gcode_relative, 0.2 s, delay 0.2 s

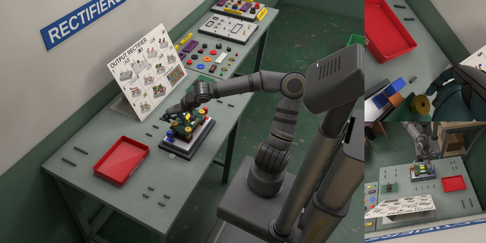R 464 1 107, 0 -1 -100, 98 18 0, 20, tips 13 17 91, 13 62 92, 5 36 62. Base. Camera -10 775 1032, 35 -61 -71, -87 -49 0

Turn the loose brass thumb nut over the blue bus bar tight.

G91 G1 X1.0 Y1.3 Z0.2 A0.2 B0.1 C23.4 S20.2
